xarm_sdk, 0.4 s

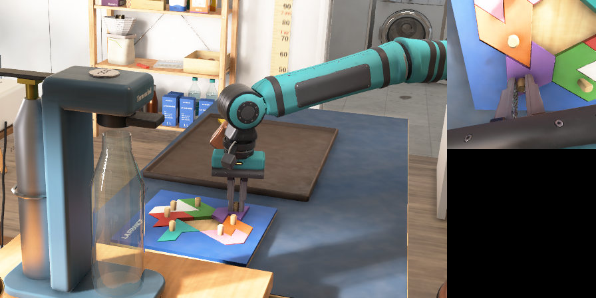R 823 413 33, 0 0 -100, 99 15 0, 12. Camera 612 1732 633, 17 -93 -33, -98 -20 4
arm.set_servo_cartesian([823.4, 413.2, 32.8, -179.8, 0.1, 98.6])
arm.set_gripper_position(92)

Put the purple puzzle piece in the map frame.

arm.set_servo_cartesian([822.9, 411.7, 29.3, -179.8, 0.1, 98.6])
arm.set_gripper_position(0)
